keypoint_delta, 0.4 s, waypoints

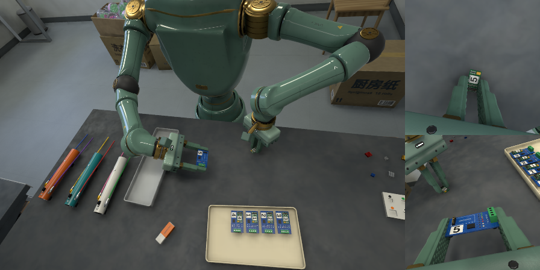R -99 596 333, 88 47 -9, -11 2 -99, 59. L 79 651 395, -12 99 -8, -58 0 82, 15. Camera 664, -14 80 58, 99 17 0

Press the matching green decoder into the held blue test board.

R500500500499501489501500509 L490459495499499486484500512
